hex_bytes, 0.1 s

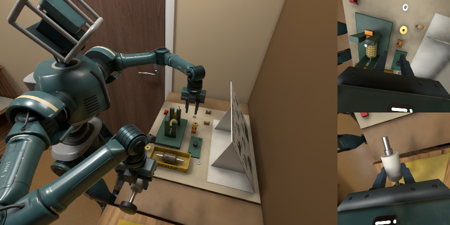R -88 539 303, 0 100 0, 96 0 -26, 39. L 125 553 704, -1 100 0, 97 1 -26, 34. Base. Camera 715, 1 63 78, 100 -2 0

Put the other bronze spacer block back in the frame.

800800800800800800B817E584791C800800800B05800800800
